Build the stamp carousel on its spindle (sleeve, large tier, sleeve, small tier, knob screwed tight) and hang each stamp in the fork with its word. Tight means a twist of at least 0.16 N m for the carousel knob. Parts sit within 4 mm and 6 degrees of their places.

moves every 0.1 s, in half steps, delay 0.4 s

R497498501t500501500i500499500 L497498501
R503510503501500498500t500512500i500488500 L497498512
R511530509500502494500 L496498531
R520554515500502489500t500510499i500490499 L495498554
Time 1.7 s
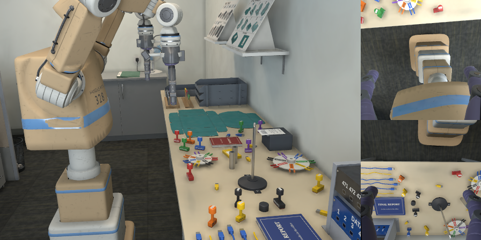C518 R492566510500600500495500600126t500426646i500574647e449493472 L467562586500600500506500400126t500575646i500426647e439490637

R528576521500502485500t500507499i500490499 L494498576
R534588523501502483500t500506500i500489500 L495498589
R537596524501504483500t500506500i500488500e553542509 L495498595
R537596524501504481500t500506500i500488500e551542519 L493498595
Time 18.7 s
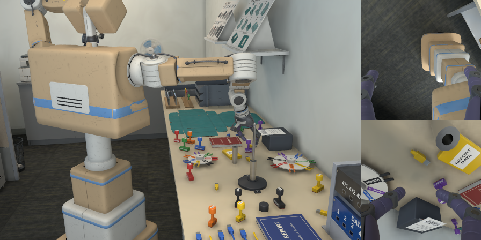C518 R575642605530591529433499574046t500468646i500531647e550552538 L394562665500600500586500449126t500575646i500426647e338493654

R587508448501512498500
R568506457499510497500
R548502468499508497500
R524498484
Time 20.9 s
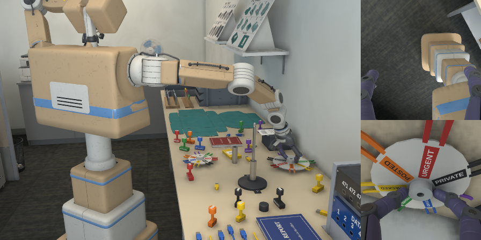C518 R613657589536590523446500584036t500473646i500526647e550562545 L394562665500600500586500449126t500575646i500426647e338493654

R494490498t500520492i500471487
R487476495i500472488
R479456498t500516495i500475491
R466440503500498500500t500510497i500484495
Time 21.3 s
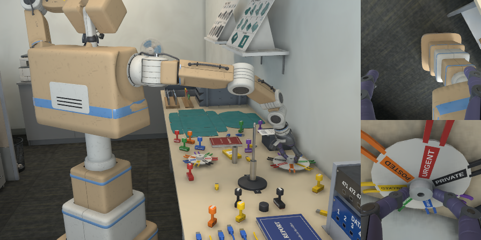C518 R613657589536591523446500584031t500476646i500524647e550562545 L394562665500600500586500449126t500575646i500426647e339493654

R454430517500494500500t500509498i500486496
R442426534500492500500t500511496i500483494e499466476
R433424550500490500500t500513495i500480493e500470489
R434426555500490500500t500516494i500477491e498472504
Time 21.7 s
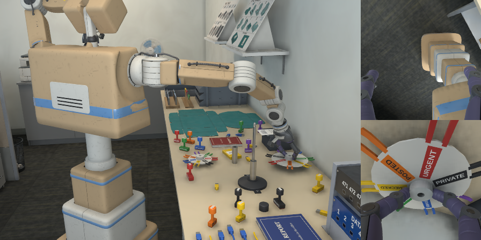C518 R610652589536591523446500584029t500477646i500523646e550560541 L394562665500600500586500449126t500575646i500426647e338493654

R430426558500490500500t500517494i500474490
R430424558499490502500t500519493i500472488
R430426558499490502500
R430426558500490500500
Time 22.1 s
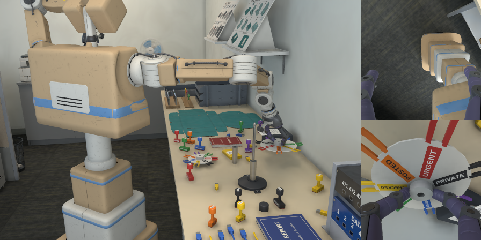C518 R599638596535590525441500581029t500477645i500523646e550553534 L394562665500600500586500449126t500575646i500426647e338493654

R430424559500490500500
R430426559499490502500
R430426559499488502500e495454552
R428426557499488502500e490444554
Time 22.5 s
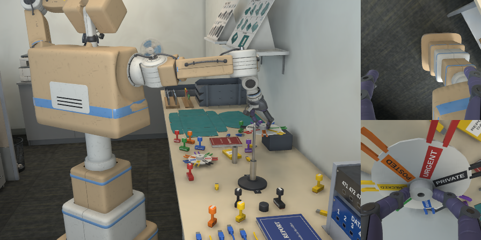C518 R585623608533590528435500576028t500478645i500523646e550548537 L394562665500600500586500449126t500575646i500426647e338493654

R428424557500490500500e481430555
R429426555500490500500e475428555
R431428556500490500500e469428554
R433430556500490500500e464432554
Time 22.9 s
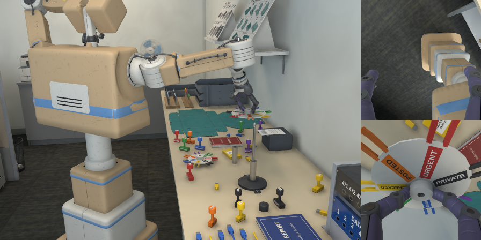C518 R571608620530590530430500571028t500478645i500523646e549540545 L394562665500600500586500449126t500575646i500426647e338493654

R441438549499490502500e463440547
R451448538499492502500e467454536
R468464524e477472523
R484482508
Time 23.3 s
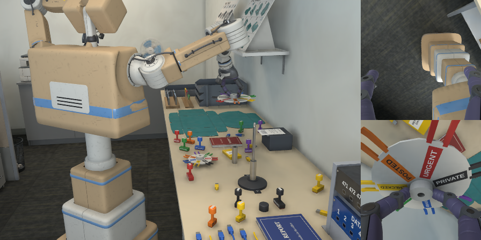C518 R556594631529590532425500566028t500478645i500523646e544525556 L394562665500600500586500449126t500575646i500426647e338493654

R496494500
hold
hold
hold
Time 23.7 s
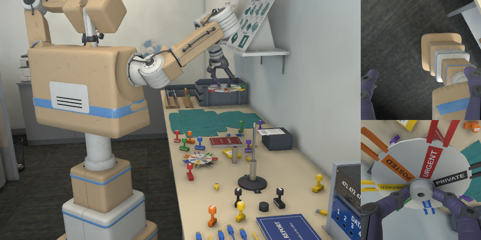C518 R548585638527591532422500563028t500478645i500523646e538515563 L394562666500600500586500449126t500575646i500426647e338493654

B499499500
B495495493
B487487481
B477479467
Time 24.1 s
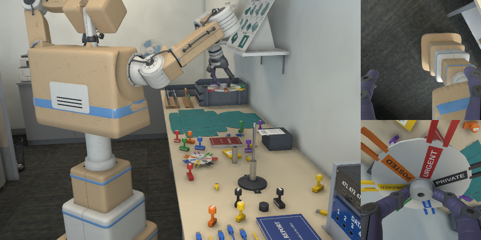C518 R548585638526591533422500563028t500478645i500523646e537515563 L394562666500600500586500449126t500575646i500426647e338493654

B469471456
B462466448
B459463444
B458463443
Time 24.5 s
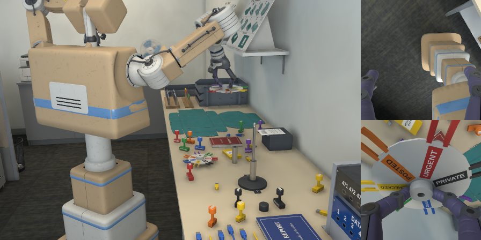C518 R550585630528591531425501566028t500478645i500523646e538515557 L398562663500600499584500446126t500575646i500426647e341493653

B462465447
B467470454
B474476463
B484485477
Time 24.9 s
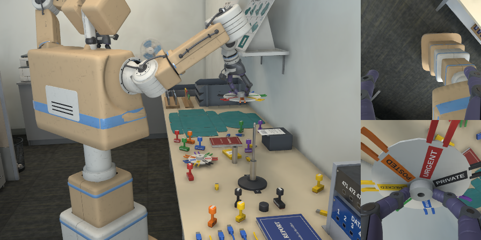C518 R561585586532591527435500576028t500478645i500523646e537515519 L415562641500600500575500434126t500575646i500426647e356493642

B493493490
hold
hold
hold
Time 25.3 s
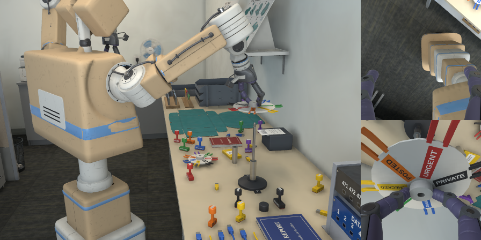C518 R564585553535591524444500583028t500478645i500523646e532515486 L426562625500600500567501426126t500575646i500426647e369493631

hold
R497518492
R497538492501498498500
R498532495 L499500502
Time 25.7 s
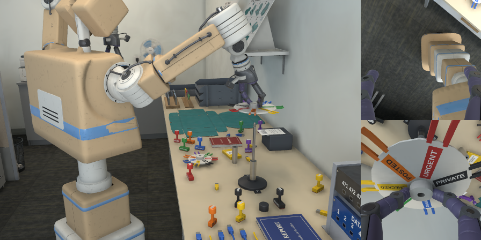C518 R564585550535591522446500584028t500478645i500523646e531515481 L427562624500600500566500425126t500575646i500426647e371493630

hold
hold
hold
hold
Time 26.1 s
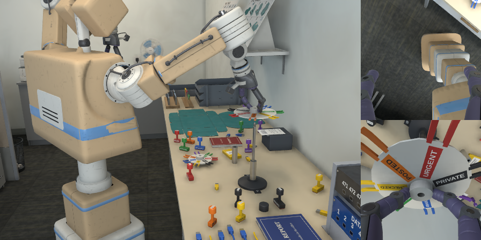C518 R564590548536591523445500584028t500478645i500523646e532517480 L427562623500600500566500425126t500575646i500426647e371493630

hold
hold
R497496497
L496498498
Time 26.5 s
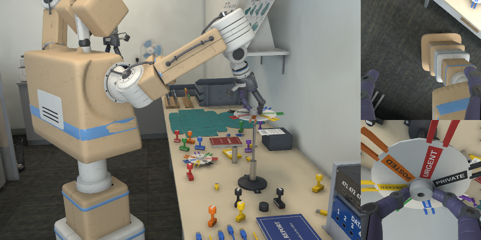C518 R564591548536590523445500584028t500478645i500523646e533518480 L427562623500600500566500425126t500575646i500426647e371493630

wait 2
R499502502
R500508504501500503500
R500516504
R498522504
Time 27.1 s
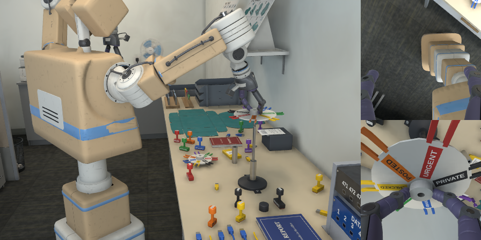C518 R564591548536590523445500584028t500478645i500523646e533518479 L427562623500600500566500425126t500575646i500426647e371493630

R497528501
R496532498
R496546498
R496558498
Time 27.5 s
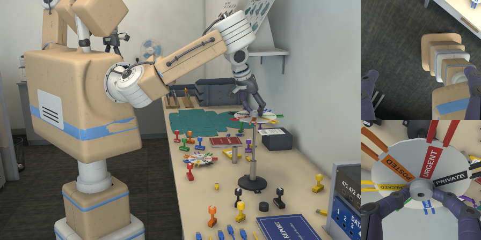C518 R565594549535591523445499584028t500478645i500523646e533520480 L427562623500600500566500425126t500575646i500426647e371493630

R498570499e514532514
R498576499
R496582498e519556517
R498582499e520562510
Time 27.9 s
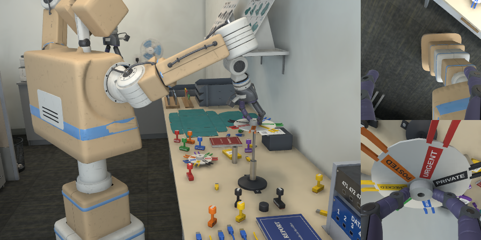C518 R564603549535591523445499584028t500478645i500523646e535524481 L427562623500600500566500425126t500575646i500426647e371493630

R498578499
R498566499
R496546498
R498524499
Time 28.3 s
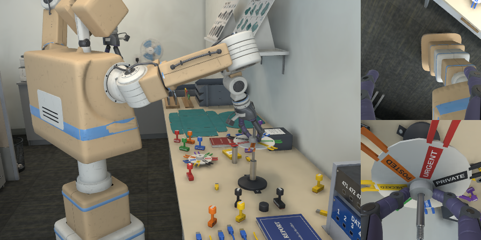C518 R564617549535591523445500584028t500478645i500523646e539532483 L427562623500600500566500425126t500575646i500426647e371493630

R498508499
hold
hold
hold
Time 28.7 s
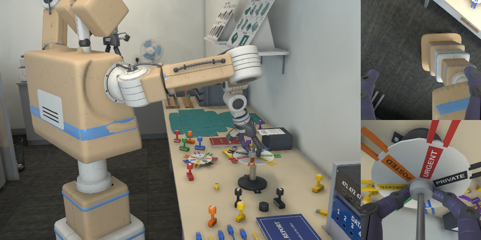C518 R565632549535591523445499584028t500478645i500523646e541541485 L427562623500600500566500425126t500575646i500426647e371493630

Rt500509497i500485495
Rt500500501i500499500
R498496499t500498500i500502500
Rt500496500i500504500
Rt500495500i500505500
Rt500494500i500505500
Rt500494500i500503500
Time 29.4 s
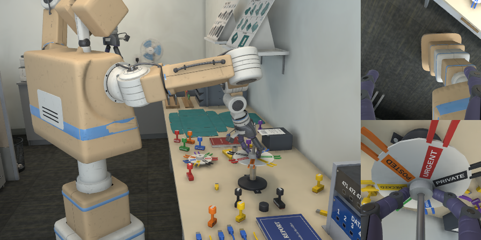C518 R565633549535591523445499584031t500476646i500524646e541542485 L427562623500600500566500425126t500575646i500426647e371493630

R496496498
R489486495
R479474493
R462466493497500501500t500506499i500492498
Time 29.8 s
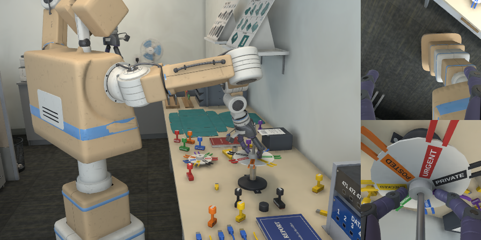C518 R565633549535591523445499584041t500471646i500529646e541542485 L427562623500600500566500425126t500575646i500426647e371493630

R446468499t500502500i500499500
R441474521497498501500t500507499i500490498
R447480545500496500500t500499501i500503501e492480560
R462488569500490500500i500504501e490484570
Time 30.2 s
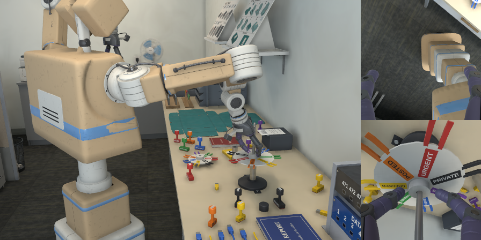C518 R563631548535591524445499584045t500468646i500529646e541541484 L427562623500600500566500425126t500575646i500426647e371493630

R480494583500482500500
R493500590500474500500
R501504591503470499500
R504514593503468499500
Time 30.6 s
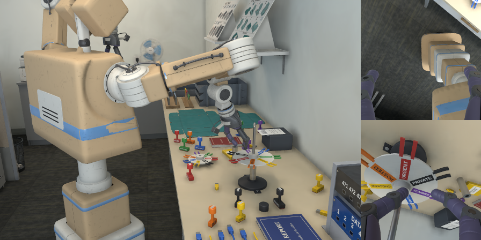C518 R552626552534591523444500583033t500473645i500523645e540536490 L427562623500600500566500425126t500575646i500426647e371493630

R507526592503466499500
R509538593501466498500
R510544589501468498500
R509540577503472499500
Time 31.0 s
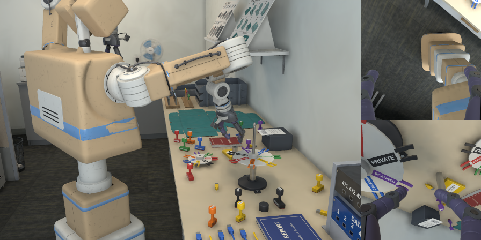C518 R550626573529591529429500571042t500471646i500529647e537537504 L427562623500600500566500425126t500575646i500426647e371493630

R507528555503478499500
R505514528503488499500
hold
hold
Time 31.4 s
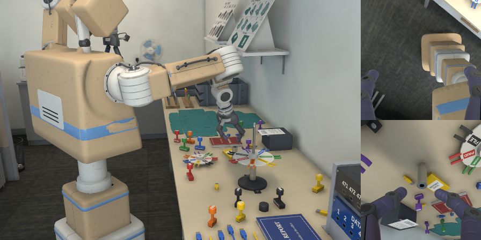C518 R551635593522591535415500552042t500471646i500529647e533545517 L427562623500600500566500425126t500575646i500426647e371493630

hold
hold
hold
R500498496
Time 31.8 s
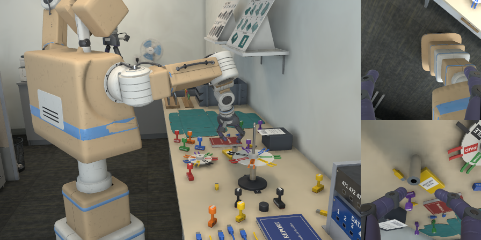C518 R552638599519591537411500545042t500471646i500529647e530549523 L427562623500600500566500425126t500575646i500426647e370493630

hold
R500498496
hold
R499498497
R500498496
R501498487
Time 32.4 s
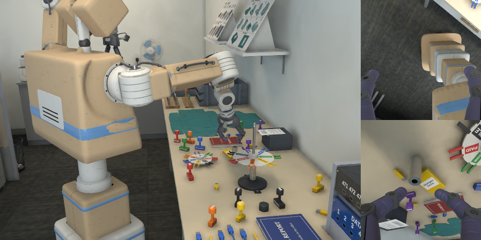C518 R552638598519591538411500546042t500471646i500529647e531549523 L427562623500600500566500425126t500575646i500426647e370493630

R504502480500498500500e504496491
R505512483
R508520492
R507530503
R506534511t500505500i500495500
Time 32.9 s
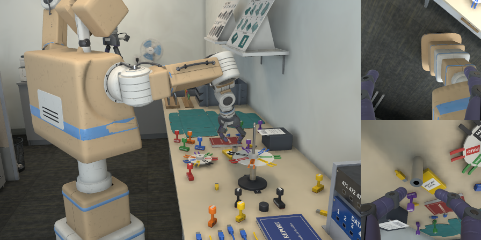C518 R552638597519591538411500546042t500471646i500529647e531549522 L427562623500600500566500425126t500575646i500426647e370493630

R504530510
R503522508t500506500i500495500
R501510503t500506500i500495500
Rt500506500i500495500
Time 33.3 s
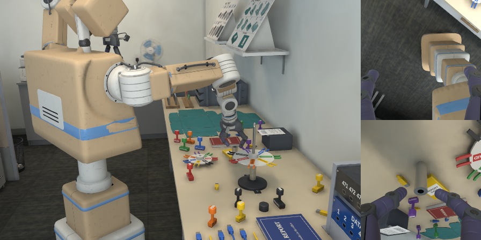C518 R554643596519591538411500545042t500471646i500529647e531551522 L427562623500600500566500425126t500575646i500426647e370493630

Rt500506500i500495500
Rt500506500i500495500
Rt500506500i500495500
Rt500503499i500496499
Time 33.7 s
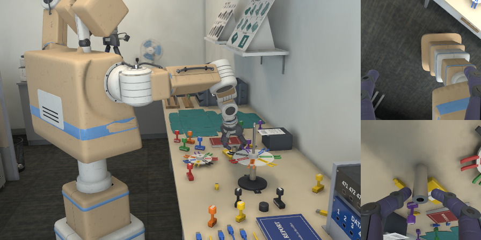C518 R555648598519591538411500545029t500477646i500523647e530556525 L427562623500600500566500425126t500575646i500426647e370493630

Rt500508496i500487495
Rt500514493i500478490
R499490497t500516493i500476489
R496474494i500476489
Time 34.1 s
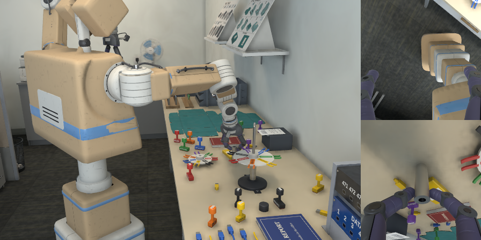C518 R555648598519591538411500545019t500484647i500520647e530556524 L427562623500600500566500425126t500575646i500426647e370493630

R495452485i500476490
R497432475500498500500
R503414462500494500500
R507404451499492502500e518434447
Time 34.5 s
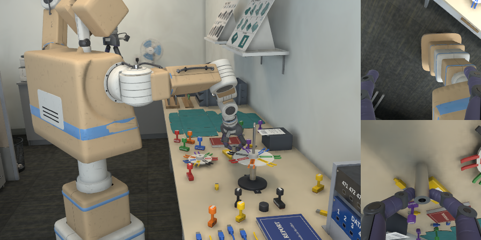C518 R555647598519591538411500545017t500485646i500518646e530556524 L427562623500600500566500425126t500575646i500426647e370493630

R508400445499490502500e514432441
R510398441500490500500e508432438
R510398439500488500500
R511398437498488499500
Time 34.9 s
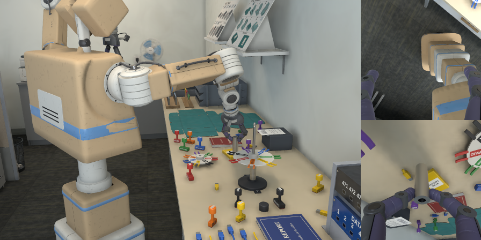C518 R555633592518590539410500543017t500485646i500518646e533546517 L427562623500600500566500425126t500575646i500426647e370493630

R510398439497490501500
R510398441499490502500
R510402441499490502500
R512404436498488499500
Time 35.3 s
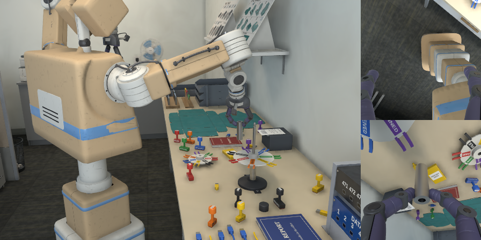C518 R558612581516590540407500536016t500485646i500518646e536532503 L427562623500600500566500425126t500575646i500426647e370493630

R512420429498490499500e481464447
R514442419499490502500e484476439
R514466419499490502500
R512484429500492500500
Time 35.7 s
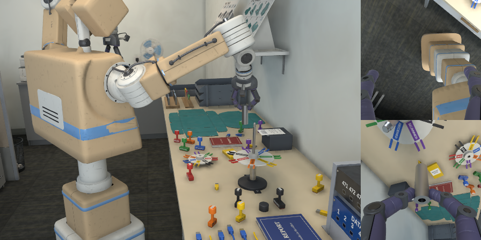C518 R560592568512590541404500529016t500485646i500518646e535522489 L427562623500600500566500425126t500575646i500426647e371493630

R507496451
R503498477
hold
hold
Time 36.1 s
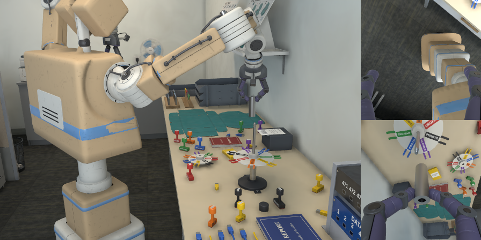C518 R564582553509591541402500522016t500485646i500518646e532518475 L427562623500600500566500425126t500575646i500426647e371493630

hold
hold
R496496500
R495494502
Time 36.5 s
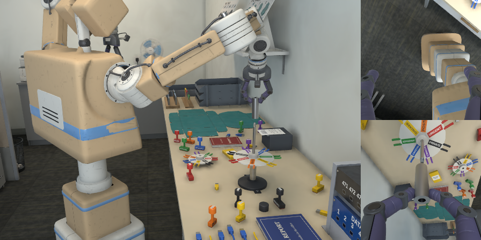C518 R565582548509590542402500521016t500485646i500518646e532519470 L427562623500600500566500425126t500575646i500426647e371493630

hold
hold
hold
R499502497499498502500
R499510497
